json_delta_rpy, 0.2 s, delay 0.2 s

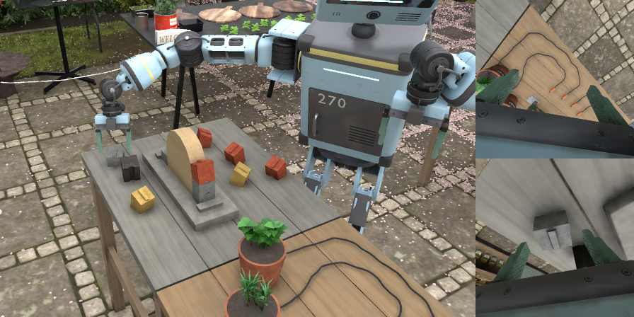R 416 -713 897, 25 17 -95, -54 84 1, 86. L 458 224 1219, 0 0 -100, 0 100 0, 110. Base. Camera 1465 261 1771, -76 -36 -55, -45 89 3

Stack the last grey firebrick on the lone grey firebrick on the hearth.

{"right": {"position": {"x": 0.5, "y": 0.2, "z": -5.3}, "rotation": {"roll": 0.1, "pitch": 0.2, "yaw": 0.1}, "grip": 0.42}}
